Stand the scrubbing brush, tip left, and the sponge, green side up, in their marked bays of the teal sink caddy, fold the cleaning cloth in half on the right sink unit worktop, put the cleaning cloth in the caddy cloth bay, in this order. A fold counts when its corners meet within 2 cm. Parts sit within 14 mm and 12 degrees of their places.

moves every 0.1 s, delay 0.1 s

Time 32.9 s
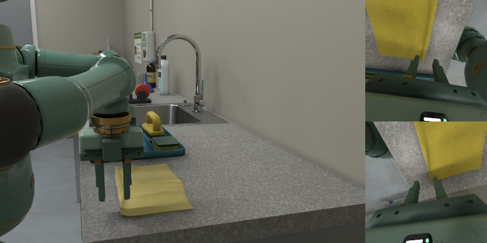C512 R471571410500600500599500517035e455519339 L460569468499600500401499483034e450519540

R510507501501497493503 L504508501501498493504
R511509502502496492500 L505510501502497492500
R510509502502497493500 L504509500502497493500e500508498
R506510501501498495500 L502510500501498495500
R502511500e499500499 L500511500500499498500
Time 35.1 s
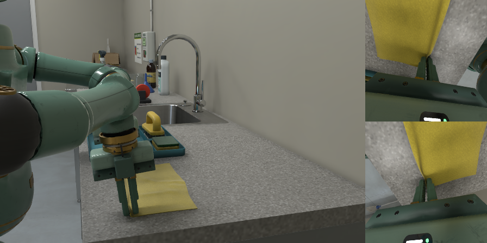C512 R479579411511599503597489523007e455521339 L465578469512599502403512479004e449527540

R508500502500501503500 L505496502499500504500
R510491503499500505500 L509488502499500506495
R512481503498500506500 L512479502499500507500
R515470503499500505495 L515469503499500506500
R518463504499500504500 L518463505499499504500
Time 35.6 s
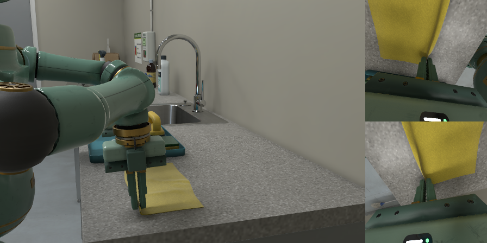C512 R483575412504600501597496522004e459520342 L469573470504600501402504478003e449523540

R520458505 L521459506499499502500e502474498
R521456506 L521456506e502473495
R519456508 L520456508
R517458512500500500500 L517458512
R512463521 L512462520
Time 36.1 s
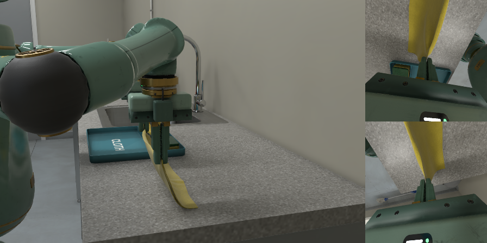C512 R494552415500600500597500522002e466511349 L480551473499600500403499478002e450508539

R506469529 L506469529
R500478539500499500500 L498479539
R494487546 L492487546e483495537
R489494550 L488494550500499501500e480501540
R488498551 L485499551e477505541
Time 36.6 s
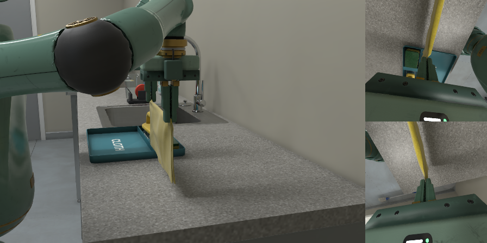C512 R496537433500600500597500523002e477503366 L482536490500600500403500478002e444498551

R487500552501499500500 L484501551501499501500
R487500552 L485500552
R487500552501499499500 L485500552501499500500
R487500552 L484500552
R487500552500499500500 L484501552500499501500
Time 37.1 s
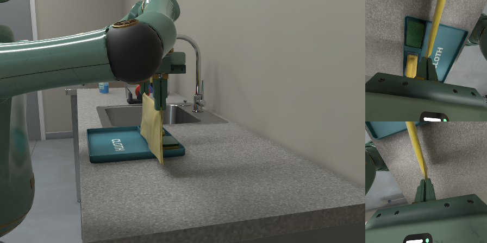C512 R490537461500600500597500524002e485502391 L475536518500600500403500476002e429500573

R487499552 L485501552e466507526
R487500552501499500500 L485501551501499501500e468510522
R488501550 L485501550e468507519
R489505545501499499500 L487505546501499500500e469503516
R490508540 L488509540e472504513
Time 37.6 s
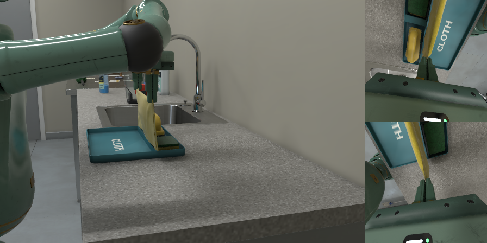C512 R483537489499600499597501526002e483500419 L467536547499600499403499475002e411504587

R493511531 L490511531
R496512523501499500500 L493511523
R497510514 L496509514
R498507507 L498506508
R499503503 L498503503
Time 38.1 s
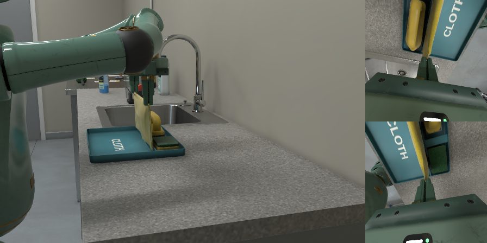C512 R479542505500600500596500527002e478503434 L463541563500600500403500474002e400508591

hold
hold
hold
R500500499
hold
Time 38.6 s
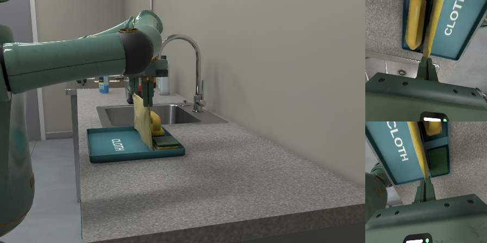C512 R479543506500600500596500527002e477503435 L463542563500600500403500474002e399508592

hold
R500499499
hold
hold
hold
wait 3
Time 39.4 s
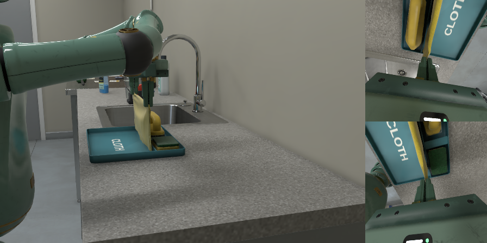C512 R479543506500600500596500527002e477503435 L463542563500600500403500474002e399508592

hold
hold
hold
hold
hold
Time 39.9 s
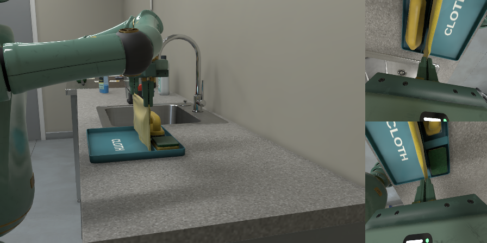C512 R479543506500600500596500527002e477503435 L463542563500600500403500474002e399508592

hold
hold
R497502497 L497502497500499500500
R493506495 L493506495
R483513492 L482513492
R472520490 L472519490
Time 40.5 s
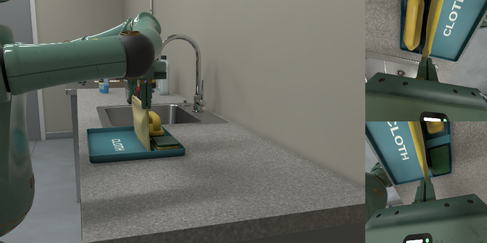C512 R477545505500600500596500527002e478505434 L461544562500600500404500473002e398509592

R466524490 L467523490
R466526490 L466525490
R470527491 L469527491500500501500
R473528492 L472527492
R475528493 L475527492
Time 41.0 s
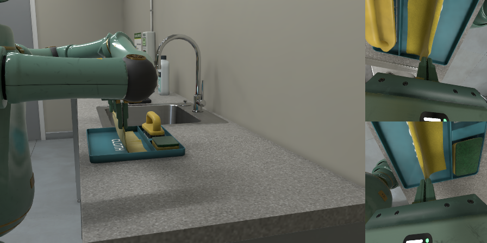C512 R460559499500600500596499527002e480516431 L444558557500600500404500473002e384514595

R476528493 L477527493
R480525494 L480524494
R484521495 L483521495
R486518496 L486517496
R489515497 L489514497
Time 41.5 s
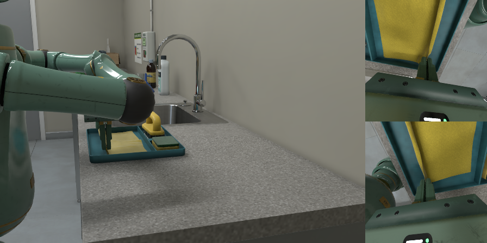C512 R449573496500600500596500527002e478527431 L433572554499600500404499473002e374516595

R492511497 L492511497
R495507498 L495507498
hold
R499501499 L499500500
L499500500
hold
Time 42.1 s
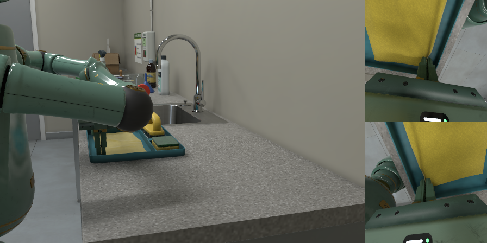C512 R447577496501600500596499527002e477531431 L430576553499600499404499473002e371517595

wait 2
R499501500500500500510 L500499500500500500510
R499500500500500500504 L500499500500500500504
hold
R500499500500500501507 L500499500500500500509
R500497499500500501516 L499496499500500500516
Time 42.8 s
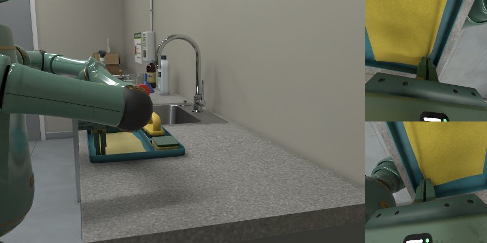C512 R446577496501600500596499527003e477531431 L430576553499600499404499473003e371517595

R500493499 L499492499
R500485500500500500504 L500485500500500500503
R499475500 L500476500
R497467499500500500512 L498467499500500500512
R495461498 L496461498
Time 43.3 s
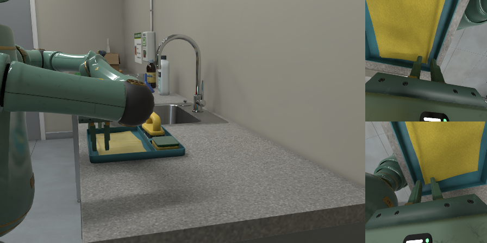C512 R446571496500600500596500527023e478527431 L430570553500600499404499473022e370515595

R493457498500500500518 L493457497500500500519
R490455497 L491456497
R490462497500500500507 L491462497500500501507
R493473498 L494473497
R497485499 L497485498
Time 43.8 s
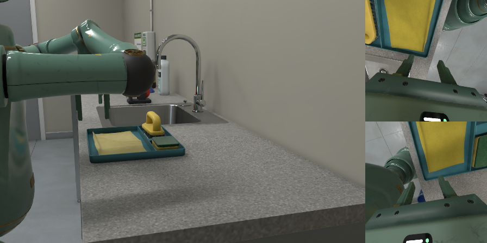C512 R442549494500600501596500527060e478513434 L426547552500600500404500473060e370510595

R499494500 L499494499
hold
hold
hold
hold
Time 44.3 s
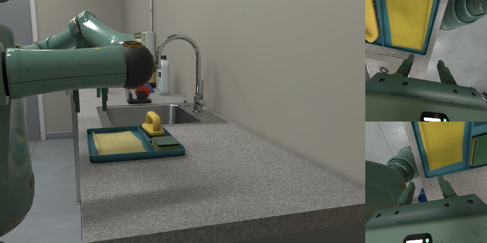C512 R441545494500600500596500527060e478510435 L425543552499600500404499473060e371509595

hold
hold
hold
hold
hold
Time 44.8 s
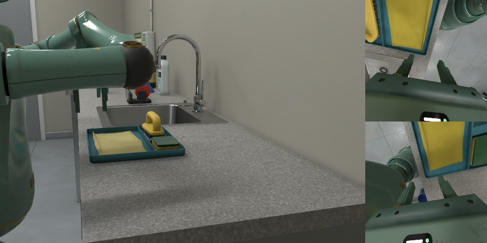C512 R442545494500600500596500527060e478510435 L425544552499600500404499473060e371509595

done
